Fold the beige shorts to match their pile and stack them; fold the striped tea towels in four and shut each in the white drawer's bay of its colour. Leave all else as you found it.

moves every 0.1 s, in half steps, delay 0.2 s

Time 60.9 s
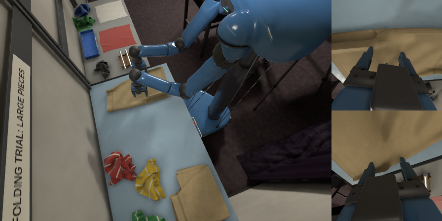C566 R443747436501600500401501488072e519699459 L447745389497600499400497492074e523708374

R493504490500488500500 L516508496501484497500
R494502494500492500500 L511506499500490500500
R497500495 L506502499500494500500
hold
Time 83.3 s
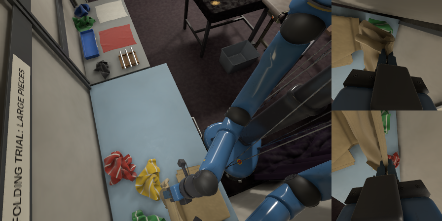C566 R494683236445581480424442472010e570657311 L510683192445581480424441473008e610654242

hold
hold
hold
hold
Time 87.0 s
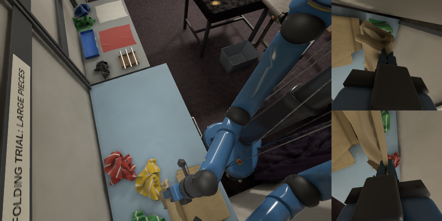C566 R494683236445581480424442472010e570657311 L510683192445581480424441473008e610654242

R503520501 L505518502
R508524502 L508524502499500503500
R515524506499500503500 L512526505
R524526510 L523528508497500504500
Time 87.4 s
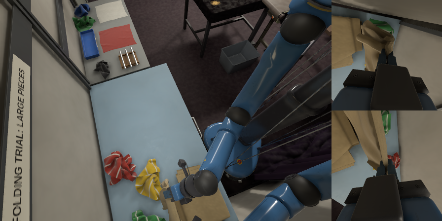C566 R494686236444581480424441472010e571658312 L510686192445581480424441473008e611655242

R533528511497500504500 L533526511497500504500
R539530513498500505500 L542530514497500504500
R540534515498500505500 L542534514498500505500
R537536514498500505500 L539538513498500505500
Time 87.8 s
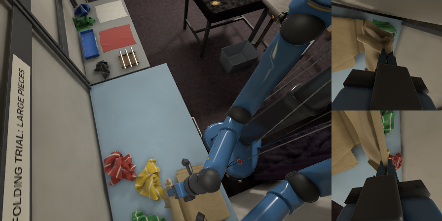C566 R499693238443580479425439473010e575663315 L515693194443580479425440473008e616660245

R537538514498500505500 L536538512498500505500
R534540513498500505500 L534538513498500505500
R534540513498500505500 L536538512498500505500
R536538512498500505500 L536538512497500506500
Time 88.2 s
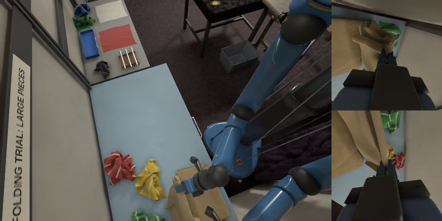C566 R507701241440577478428436474010e582669322 L523701197440577478427436474008e626668250

R537538514498500505500 L536538512497500506500
R537540514498500505500 L536540512497500506500
R536540512497500506500 L536540512497500506500
R534540513498500508500 L536540512497500506500
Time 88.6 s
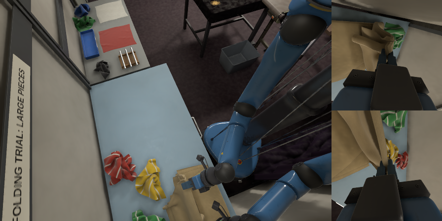C566 R515710243437574477430433474010e588674328 L531710200437574477430433475008e636674255

R534540513499500507500 L533538511498500508500
R534540513498500505500 L533538511498500508500
R534538513497502506500 L536540512497500506500
R536538512498500508500 L538540511497500506500
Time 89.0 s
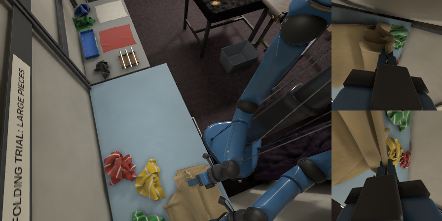C566 R523719246433570476434429475010e594677334 L539719203433571476434429476008e645678260

R537538514498500508500 L536538512498500508500
R537538514497500506500 L536536512498500508500
R537536514497500506500 L538536511498500508500
R534534513499500507500 L536534512498500508500
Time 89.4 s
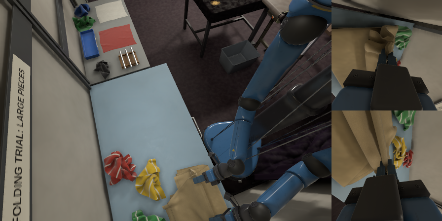C566 R531728249429566475438425477010e598679339 L547728206430566474437425478008e654681265

R534532513499500507500 L536532512497500506500
R533528511497500506500 L533528511498500505500
R532526512498500505500 L531526511498500505500
R529524512498500505500 L528522510498500505500
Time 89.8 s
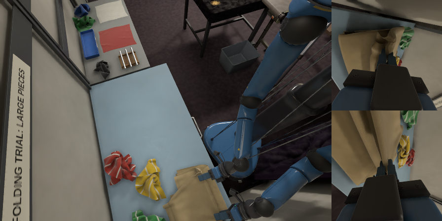C566 R539735252426562473442421479010e601680343 L555735208426562473441422479008e661682270

R525518509 L525518509498500505500
R520516507499500503500 L522516506497500504500
R515512506499500503500 L518512504497500504500
R509508504499500503500 L514508504
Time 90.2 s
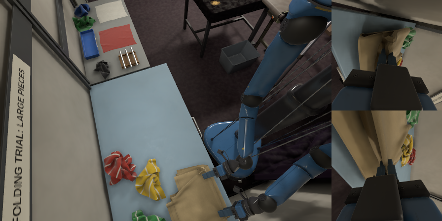C566 R545741254424558472445419480010e603681345 L561741211424559473445419480008e666683273

R506506503 L508504502
hold
hold
hold
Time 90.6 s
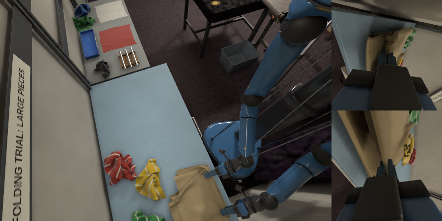C566 R548743255423557472447418480010e604681346 L564743212423557472446418481008e668683275

R504500503 L503500501
R506500506 L505502504499500503500
R508502507499500503500 L508502507
R509502509 L511504508499498503500
R509502509 L511504508
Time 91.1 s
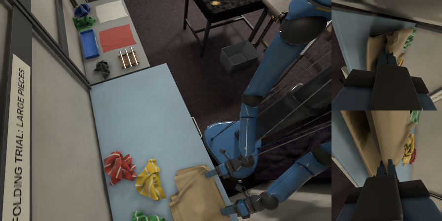C566 R548743256423557472447418480010e604681346 L564743212423557472446418481008e669683275

R509502509 L509504509
R512504509499502503500 L509502509499500503500
R512504509 L509504509
R508502507 L508504507499500503500
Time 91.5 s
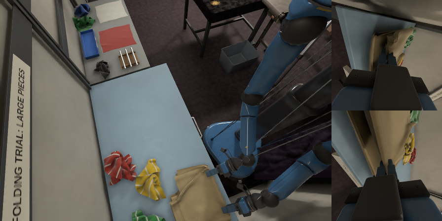C566 R550744257422556471448417481010e605681348 L566744214422556471448417481008e671682277

R506500506 L506502506
L504500503
hold
hold
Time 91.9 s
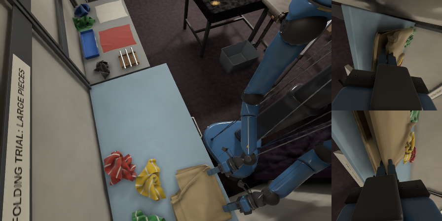C566 R552744259421555472448416482010e605681349 L568745215421554471449416481008e672682278

R500498500500500500516 L500498500500500500518
R500496500 L499496498
R501496502 L501496502
R506498503 L505498502
R511498503 L512500505
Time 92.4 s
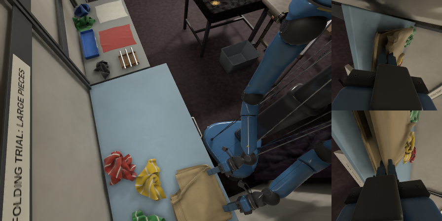C566 R552744259421555472448416482015e605682350 L568744215421554471449416481015e673682278

R516498505499500503500 L517500507
R522498506 L521498509
R525496509 L524496510
R526494511 L526494511
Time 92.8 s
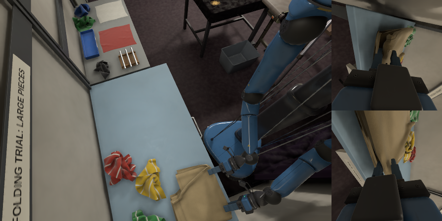C566 R554744260421554472449416482026e606682350 L570744216421554471449416481026e674682280

R526496511 L526492511
R525492509501498497500 L526490511499500498500
R525488512 L526488511501500497500
R525486512503500496500 L524484510503500496500
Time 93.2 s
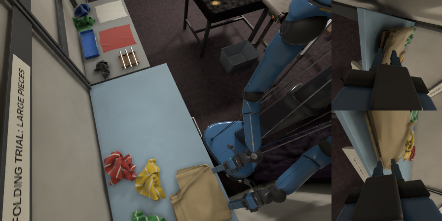C566 R560743262421554472449416482026e606682353 L576743219421554471449416481026e679681284

R524482510502500495500 L522482511503500494500
R519480510502500492500 L519480510502500492500
R516480512502500492500 L517480511502500492500
R513484507502500495500 L511484508502500495500
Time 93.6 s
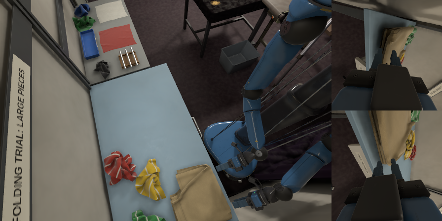C566 R566740265423557472447418480026e607682357 L581740221423557472446418480026e683680288

R507490505503500496500 L507490505501500497500
hold
R500498500
hold
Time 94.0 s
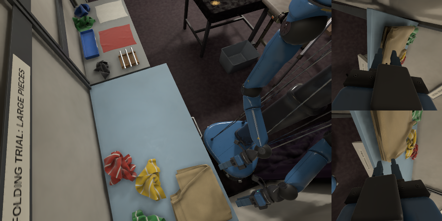C566 R568736267426561473443421479026e607682360 L584736223426561473443421479026e685680290

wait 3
R500500500
R500502500
hold
hold
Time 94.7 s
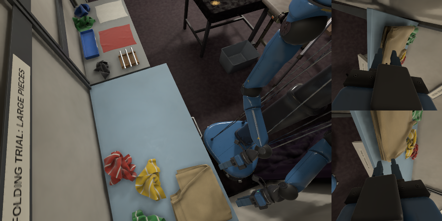C566 R568736267426561473443421479026e607682360 L584736223426561473443421479026e686680290

hold
R498496501498502496500 L498498501498502496500
R495492503497504495503 L498494501497504495503
R489488506493506492500 L496488502495506491500
R484482509492510489504 L492484502493508488504
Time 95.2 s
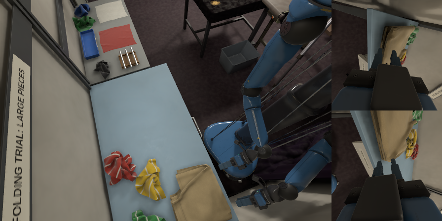C566 R568736267426562473442421479026e607682360 L584736223426562473442421480026e685680290

R482476512490512485500 L490480503490512485500
R476472515489514483500 L490476503489516483505
R473472517490518481500 L488476502490518481500
R471472518489520479503 L485476501489518479500
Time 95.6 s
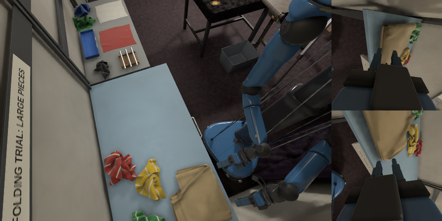C566 R565731269431567474433427490030e606683364 L582732224431568475432427490031e684680288

R468476520487520480500 L485478501487518480500
R466480521487520480500 L485480501487520480503
R464482522488522482500 L485484501489522479500
R463486520488522482500 L482488501490522481500
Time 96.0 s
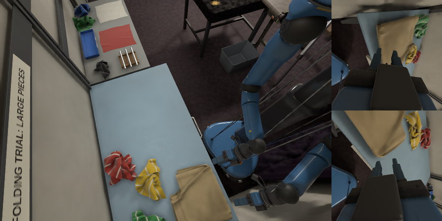C566 R559726272438575477423437505033e607683365 L580728224438575477423437504031e681681284

R463488520490522481500 L483490498490522481500
R460490522490522482504 L482490501490522481503
R458490523489524483500 L481490499490524481500
R459492525490524481505 L480492497490524482500
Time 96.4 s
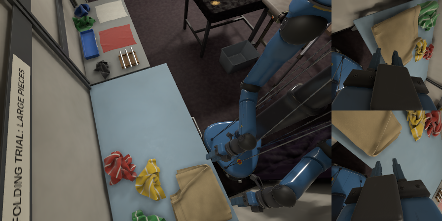C566 R550723277446582480416451523033e607683364 L576725224446582480416450523034e674682279

R458492523490524481500 L479492500490524482500
R454492525490524482500 L479492500490524482500
R453492526491524484500 L478492496490524482500
R453494526490526482500 L476494497490526482503
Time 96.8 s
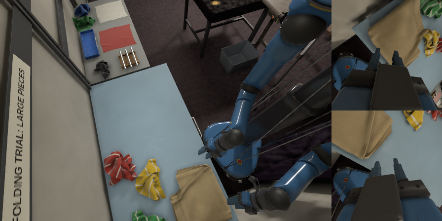C566 R540721283456588482417468544038e605682361 L571722223456588483417467544037e664682273

R451496527490526482500 L476494497490526482500
R449494528491526484503 L475494495490526482500
R451496527491526484500 L475496495490524482500
R451498527493524483500 L477496494491524484500
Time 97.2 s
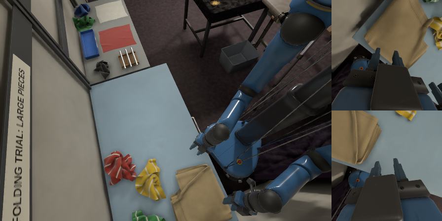C566 R530720288464592483422481560038e601682357 L566721223464592484423480560037e657682269

R453496526494522485500 L478496496494524485500
R458496523493522488503 L479498495495520487500
R465500519495518491500 L482498496494516489500
R470498516498514492500 L487498498495514491500
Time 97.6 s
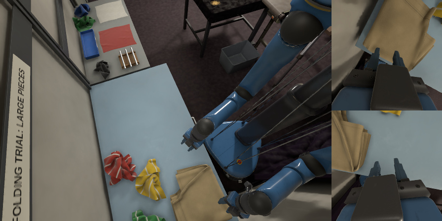C566 R519719293473595484433494574041e594681353 L561721222473595484434493575040e648680265

R479498511499510494500 L492498498497510495500
R488498507498506496500 L495498498498506496500
L497500499
hold
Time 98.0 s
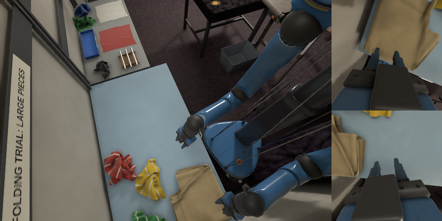C566 R512719297478596484443500582041e589680351 L558721221478596484442500582040e642678263

hold
hold
R500500500 B501498498
B506492492
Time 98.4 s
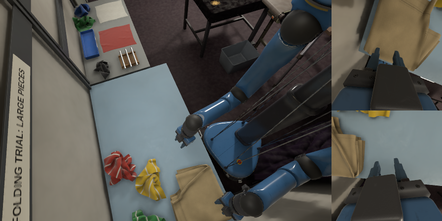C566 R511719297478596484443501582041e589680351 L557721221478596484443501582040e642678263

B514482482
B520473473
B525466467
B528462462
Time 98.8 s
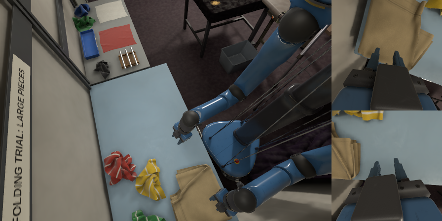C566 R505718304476596485446500584041e585680354 L548720226477596485446500584040e635678265

B530459459
B529459459
B527462462
B523468467
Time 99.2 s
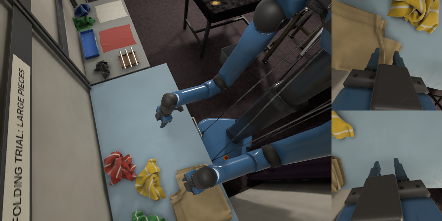C566 R481720330476596488457501590041e569680369 L514721247476596487456501590040e609678274

B519474473
B513482481
B507492491
hold
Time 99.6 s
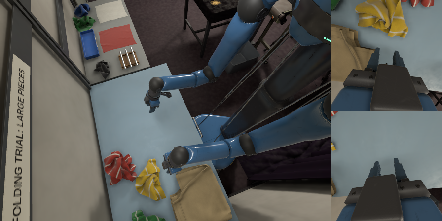C566 R466720353475596490465501594041e556680384 L492721267475596489465501594040e586678285

hold
hold
hold
hold
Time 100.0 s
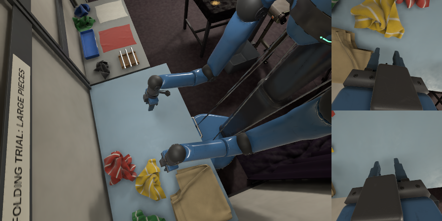C566 R466719354474596490466501594041e554680386 L491721268475596490466501594040e583678287

L493506499503500501503
L492512493507500501504
L490518485511500503500
L488526482515500506506
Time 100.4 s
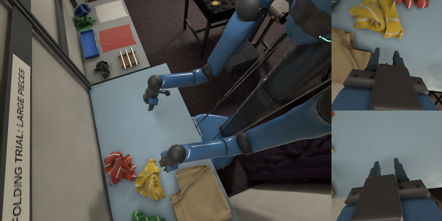C566 R465720354475596490466501594041e554680386 L490722268474596492466499594040e583678287

L485530485518500504500
L483532489518500504500
L482536492517500507500
L483538493517500507504
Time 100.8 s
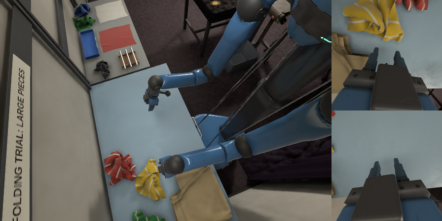C566 R466719354474596490466501594041e554680386 L487728264472596503466487593046e581677284

L485538492517500507500
L485538494517500507500
L486538499515500506500
L486536503512500505500
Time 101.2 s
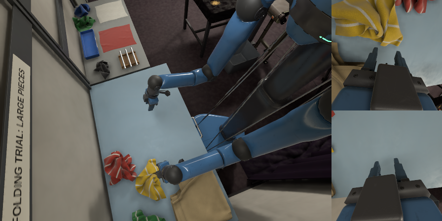C566 R466719354474596490466501594041e554680386 L483737263467593516467473591050e578675280

L489530506511500503500
L493520504506500503500
L498510501504500503500
hold
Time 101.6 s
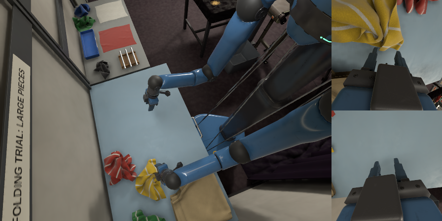C566 R466719354474596490466501594041e554680386 L480744263464590524468464588050e574673277

hold
hold
L499506503
L497512504
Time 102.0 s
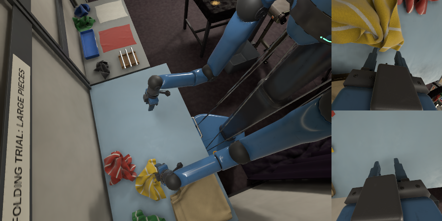C566 R466719354474596490466501594041e554680386 L480745263463590525468463587050e574673277

L496516502
L496518502
L496520502
L496520502
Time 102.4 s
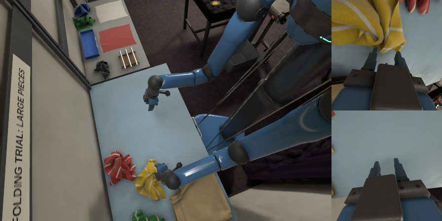C566 R466719354474596490466501594041e554680386 L479748264463590525468463587050e573672277

L498518501
L498512501
hold
hold
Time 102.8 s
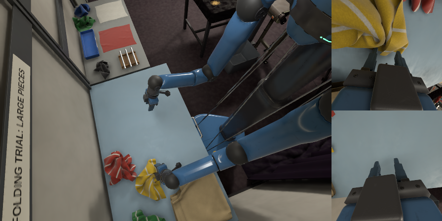C566 R466719354474596490466501594041e554680386 L479752264463590525468463587050e570671276

hold
L501500502500500500491
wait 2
L502500499
hold
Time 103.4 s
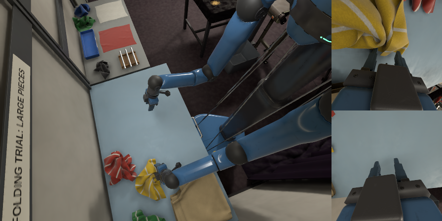C566 R466719354474596490466501594041e554680386 L478752264463590525468463587049e570671276

L500500500
L500500500500500500491
hold
hold
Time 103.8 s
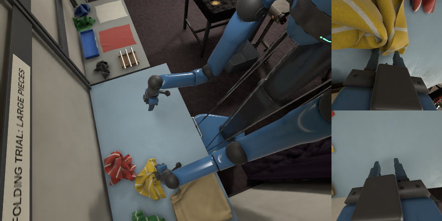C566 R466719354474596490466501594041e554680386 L478752264463590525468463587041e570671276

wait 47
L500500500500500500490
hold
L500498500
hold
hold
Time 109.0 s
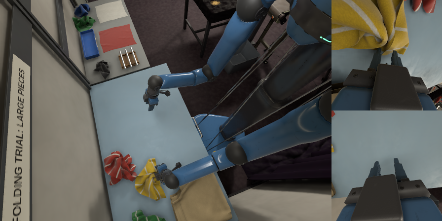C566 R466719354474596490466501594041e554680386 L478753264463590525468463587024e570671276

L500500500500500500490
hold
hold
hold
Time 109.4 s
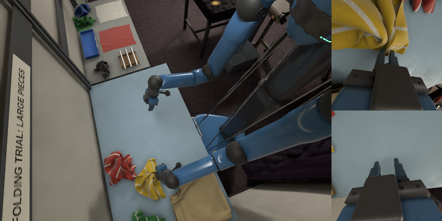C566 R466719354474596490466501594041e554680386 L478752264463590525468463587013e570671276

L501500502500500500494
L501500502500500500494
hold
hold
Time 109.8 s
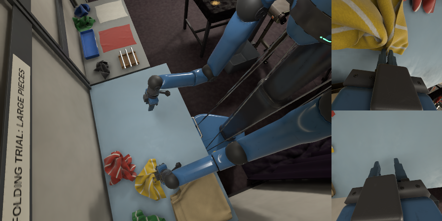C566 R466719354474596490466501594041e554680386 L478753264463590525468463587008e570671276

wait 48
L500494500497500499500
L501488502496500497500
L501480506495500498500
L499472510492500498500
L499466514489500497500
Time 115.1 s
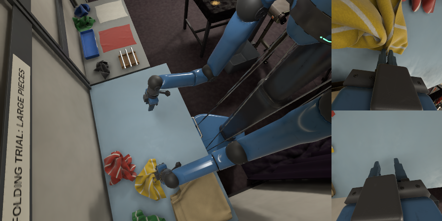C566 R466719354474596490466501594041e554680386 L478751264464590524468464588008e570671277

L500462516486500496500
L502462520486500496500
L500460521486500499500
L499464523486498499500
